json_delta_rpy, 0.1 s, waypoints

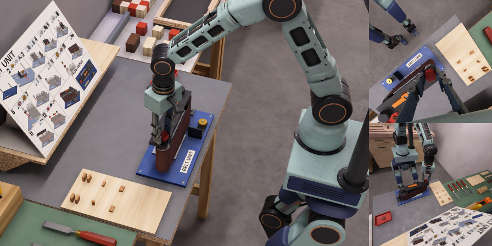R 480 107 164, 0 0 -100, 41 91 0, 34. Base. Camera 95 1234 1400, 19 -68 -71, -95 -30 3

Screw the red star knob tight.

{"arm": {"position": {"x": -0.8, "y": -0.4, "z": 0.5}, "rotation": {"roll": 0.0, "pitch": 0.0, "yaw": -41.7}, "grip": 0.16}, "base": {"forward": 0.3, "left": 0.5, "turn_left": 0.0}}
